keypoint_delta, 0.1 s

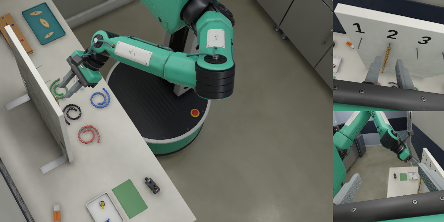R -237 1167 1019, 61 16 -78, -78 -8 -62, 110. L -172 1341 685, -60 70 -40, -55 0 83, 28. Base. Camera 1733, 10 90 42, 99 -11 0

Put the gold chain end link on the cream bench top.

R500500499 L488507490504501494495500507
